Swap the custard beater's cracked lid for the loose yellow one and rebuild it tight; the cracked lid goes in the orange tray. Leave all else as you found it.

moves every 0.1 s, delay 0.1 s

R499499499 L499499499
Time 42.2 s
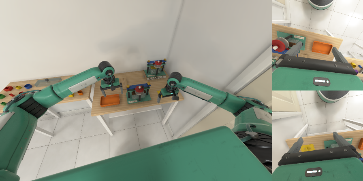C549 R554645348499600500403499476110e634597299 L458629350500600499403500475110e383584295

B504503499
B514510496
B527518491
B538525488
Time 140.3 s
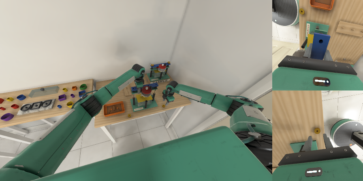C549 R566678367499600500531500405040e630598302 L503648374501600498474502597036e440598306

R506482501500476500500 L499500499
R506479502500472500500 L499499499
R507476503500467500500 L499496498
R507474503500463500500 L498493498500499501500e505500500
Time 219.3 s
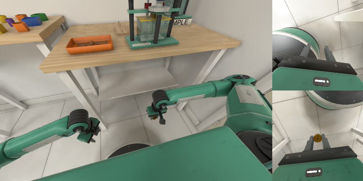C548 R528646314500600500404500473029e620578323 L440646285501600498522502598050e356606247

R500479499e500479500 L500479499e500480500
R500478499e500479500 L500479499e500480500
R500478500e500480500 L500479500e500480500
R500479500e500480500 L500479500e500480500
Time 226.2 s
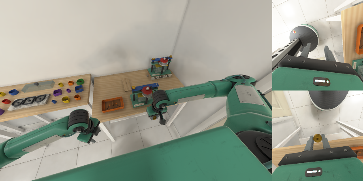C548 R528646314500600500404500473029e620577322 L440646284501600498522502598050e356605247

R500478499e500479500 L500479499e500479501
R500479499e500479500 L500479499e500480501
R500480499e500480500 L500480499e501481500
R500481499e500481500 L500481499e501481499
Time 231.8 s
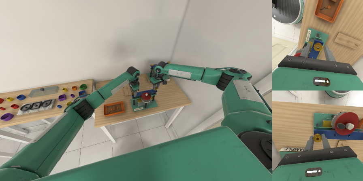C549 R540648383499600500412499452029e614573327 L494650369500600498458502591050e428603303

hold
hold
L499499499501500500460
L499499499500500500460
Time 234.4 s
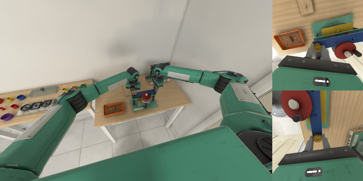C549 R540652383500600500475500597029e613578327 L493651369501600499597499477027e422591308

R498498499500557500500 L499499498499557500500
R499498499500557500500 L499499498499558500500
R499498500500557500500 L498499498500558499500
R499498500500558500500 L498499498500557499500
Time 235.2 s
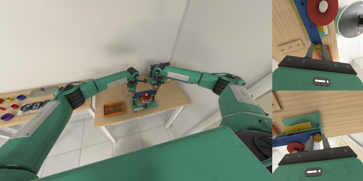C549 R540652383500600499599501515029e613581326 L494651369501600498467499406027e421585310

R499497500500557499500 L498499498500557500500
R499497500501557499500 L498499498500557500500
R499497500500557499500 L498499498500557500500
R500497499500557499500 L498499498500555500500
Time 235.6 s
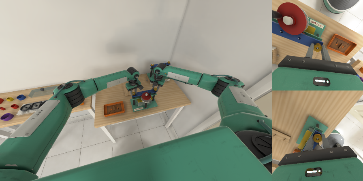C549 R540652383499600499578500437029e613584325 L494651369501600498408500461027e421582310

R500497499500558499500e497504501 L498499498500548500500
R500497499500556499500 L498499498500537500500
R499497499500547499500 L498498498500520500500
R499497499500537499500 L498498498500507500500
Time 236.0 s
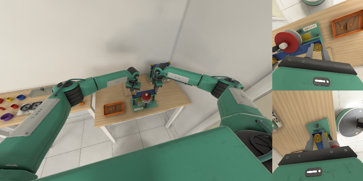C549 R540652383499600499516500401029e613586324 L494651369500600498403501524027e422580311

R499497499500521500500
hold
R499497499500501500500
hold
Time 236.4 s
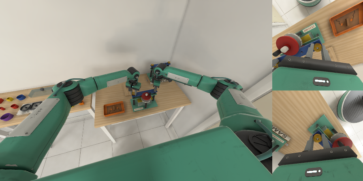C549 R540652383499600500472499404029e613587323 L494651369500600498406501535027e422579311

R499497499500498500515 L498498498500497500517
R499497499500486500500 L498498498500486500500
R499498498500472500500 L498498498500472500500
R500500498500458500500 L499499499500458500500
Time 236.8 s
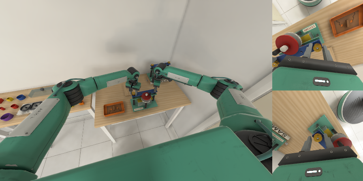C549 R540651383499600500474500403044e613587324 L494651369500600498405501532037e421580311

R500500498500449500500 L500499499500448500500e503509498
R500499499500444500500 L500499499500444500500
R499498499500443500500 L499499499500443500500
R499499498500443500500e498492504 L499499499500443500500
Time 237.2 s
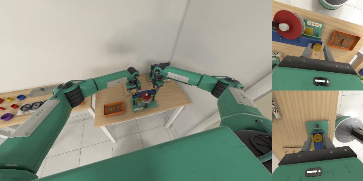C549 R540651383499600499547500412044e613585324 L494651369501600498409500459044e422582310

R499499498500443500500 L499499498500443500500
R500498499500443500500 L500499498500443500500
R500499498500442500500 L500499498500443501500
R499499499500443501500 L500499499500443501500
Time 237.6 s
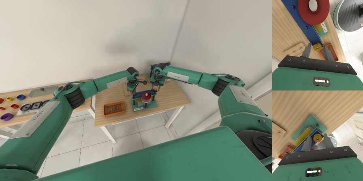C549 R540651383500600499594500465044e613582325 L493651369501600498459498409044e422584310

R499499499500443501500 L499499499500443500500
R500499499500443500500 L499499499501443500500e503510497
R500498499501443500500 L499499498501443500500
R499498499501443501500 L500499498500443500500
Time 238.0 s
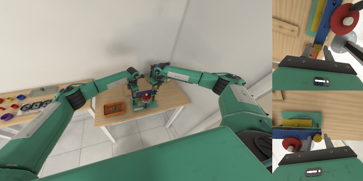C549 R540652383500600499583500556044e613581326 L493651369501600498550498413044e422588309

R499499498500443500500 L499499499500443500500
R499499498500443500500 L500499498500443500500
R499499499500443500500 L500499499500443500500
R500498499500443500500e498494503 L499499499500443501500
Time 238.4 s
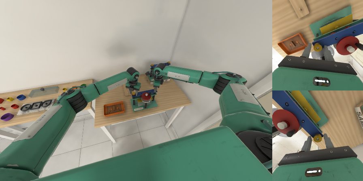C549 R540652383500600500514500599044e613579326 L494651369501600499598499479044e422591308

R499498499500443500500 L499499498500443501500
R499498499500443500500 L499499498500443500500
R499499498500443500500 L499498499500443500500e507512496
R500499498500443500500 L499499499500443501500
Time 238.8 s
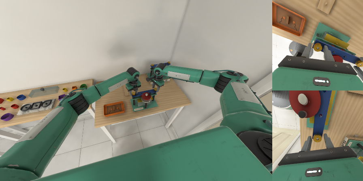C549 R540652383500600500437500577044e613577327 L493651369501600499582500558044e424595306

R500499499500443500500 L500499498500443501500
R499498499500443501500 L500499498500443500500
R499499499500444500500 L500499498500444500500
R499499498500453500500e497496503 L499499499501453500500
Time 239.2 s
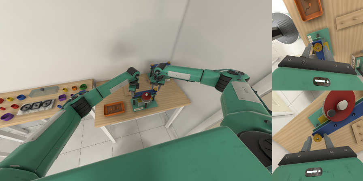C549 R540651383499600500400499505044e613576327 L493651369500600498511502599044e426600305

R499499498500466500460 L499499498501466501460
R499498499500493500460 L499499498500493500460
R499499499500520500460 L500499499500520500460
R500499499500541500500 L499499499500541500500
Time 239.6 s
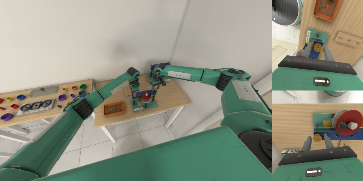C549 R540651383499600500408499460044e613574327 L494651369500600498466502594044e427602304

R500499499500552499500 L498499499500552500460
R499498498500556499472 L498499498500556500500
R499498498500556500500 L498499498500556500500e499491504
R499498498500557500500 L498499498500557500500
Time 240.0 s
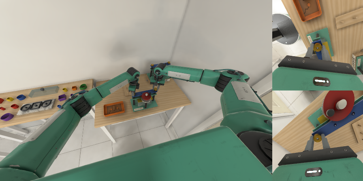C549 R540652383499600500404499527027e613576327 L494651369500600499534501594029e425598305

R499498498500558499500e497501502 L498499498500558500500
R499498498500558499500 L498499498500558500500
R499498498500557499500 L499499499499557500500
R499498499500557500500 L499499499499557500500
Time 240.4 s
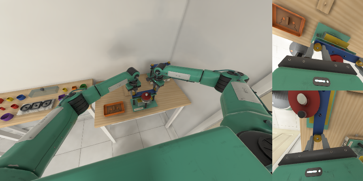C549 R540652383500600500447499585027e613577327 L493651369500600499588500547029e423594307

R499498499500557500500 L499499499500557499500
R499498499500557500500 L499499499500557499500
R499498499500557500500 L499499499500557499500
R499498499500557500500 L499499499500557499500
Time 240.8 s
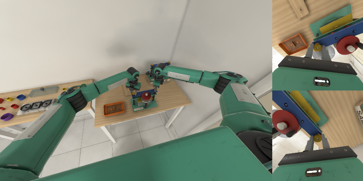C549 R540652383500600500527500596027e613579326 L494651369500600498594499467029e422589308

R499498499500557500500e497503501 L499499498500557499500
R499498499500557500500 L499499498500557499500e502498501
R499498499500558500500 L499499498500557499500
R499498499500557500500 L499499498500557500500
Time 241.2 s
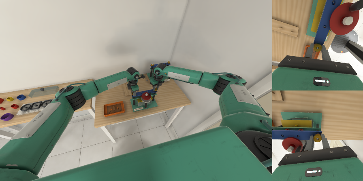C549 R540652383500600500589500545027e613581326 L494651369501600499539498408029e422587309

R499498499500557500500 L499499498500557500500
R499498499499557500500 L499499498499557500500
R499498499499558500500 L499499498500558500500
R499498499500557499500 L498499498500558500500
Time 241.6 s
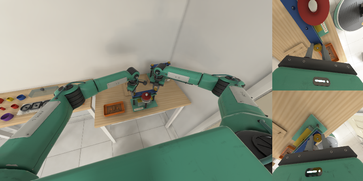C549 R540652383499600499589500454027e613584325 L494651369501600498449499414029e422584310

R500498499500557499500e497503501 L498499498500557500500
R500498499500557500500 L498499498500557500500
R500498499500556499500 L498499498500555500500
R500498499499548499500 L498499498500547500500
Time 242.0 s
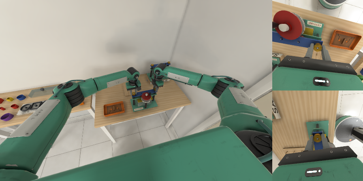C549 R540652383499600500526500403027e613585324 L494651369501600498402500481029e422581311

R500498499500537500500 L498499498500536500500
R500498499500521500500 L498499498500521500500
hold
hold
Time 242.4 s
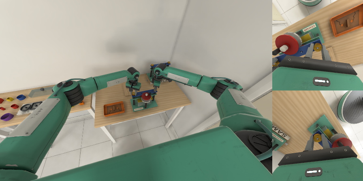C549 R540652383499600500472500404027e613587323 L494651369500600498406501534029e422580311

hold
R500498499500486500517 L498499498500486500515
R500498499500471500500 L498499498500471500500
R499499498499457500500 L498499498500457500500e501507498
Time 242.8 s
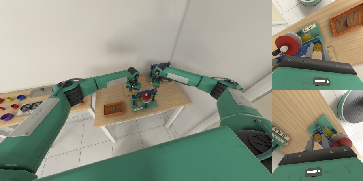C549 R540652383499600500473500404027e613587323 L494651369500600498406501533029e422580311

R499500498500448500500 L499498498500448500500
R499499499500443500500 L499499498499444500500
R500498498500443500500e498492504 L500499499500443500500
R499499498500443500500 L500499499500442500500
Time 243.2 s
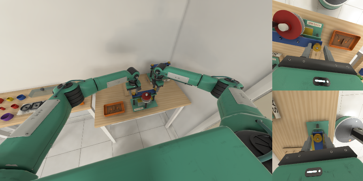C549 R540652383499600499547500412044e613585324 L493651369500600498409499460044e422582310

R499499499500443500500 L500499498500442500500
R499499499500443500500 L499499498500443500500
R500499498500442500500 L499499499500443500500e503510498
R500498498500443501500 L499499499500443500500
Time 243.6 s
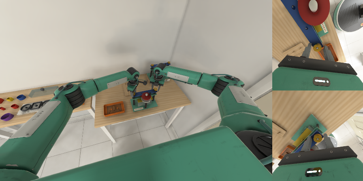C549 R540652383500600499597500475044e612583325 L494652369501600498469498405044e422584310

R499498499500443501500 L500499498500443501500
R499499499500443500500 L499498498500443501500
R499499499501443500500e498494503 L500499499501443500500
R499499499500443501500 L499499499501443500500
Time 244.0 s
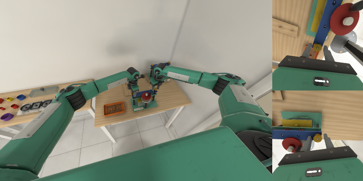C549 R540652383500600499589500546044e613581326 L494651369501600498540498409044e422587309

R500498499500443501500 L499499498500443500500
R500499498500443500500 L499499498500443500500
R500499498500443500500 L500499498500443501500e507511497
R499498499500443500500 L500499499500444501500
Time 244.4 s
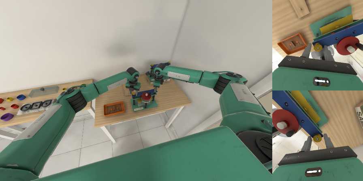C549 R541652383500600500525500597044e613579326 L493651369501600498595498469044e422590308

R499498499500443500500 L499499499500443500500
R499499499500443500500 L499499499500442500500
R499499498500443501500e498494503 L499499498500443500500
R499499498500443501500 L499500498500444501500
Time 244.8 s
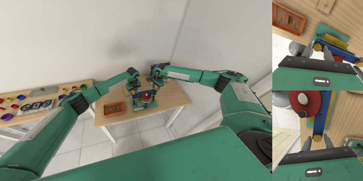C549 R540652383500600500445500584044e613577327 L493651369501600499587500550044e424595306

R500498499500443500500 L499499498500443501500
R499499499500443500500 L500498499500443500500
R499499499500445500500 L500499499501445500500
R499499498500452500500 L499499499500452501500
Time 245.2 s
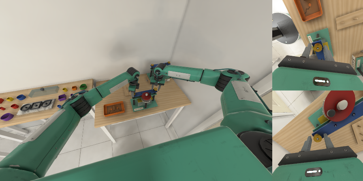C549 R540652383499600500401499516044e613575327 L493651369500600498522502598044e425599305

R499498498500465500460 L500499498500465500460
R500498499500493500460 L499499498500493500460
R500499499501520500468 L499499498500520500460e501498501
R499499499501541500500 L499499498500541500490
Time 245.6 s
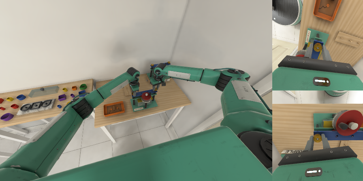C549 R540652383499600500408499460028e613574327 L493651369500600498466502594029e427601304

R499499499500552500500 L499499498500552500490
R499499499500557500500e496503502 L499499498500557500490
R499499499500557500500 L499499498500558500500
R499499499500557500500 L499499498500558500500
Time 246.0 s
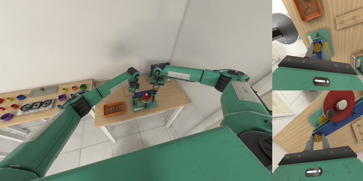C549 R540652383499600500404499527028e613576327 L494651369500600499533501594029e425598305

R499499499500557499500 L499499498500558500500
R499499499500557499500 L499499498500557499500
R499499499500557500500 L499499498500557500500
R500499499500557500500e498502501 L499499498500557500500e501493503
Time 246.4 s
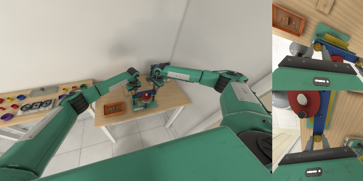C549 R540652383500600500456500590027e613578327 L494651369500600499592500538029e423593307

R500499499500558500500 L499499498500557500500
R500499499500558500500 L499499498500557500500
R500499499500557500500 L499499498499557500500
R500499499500557499500 L499499498499558500500
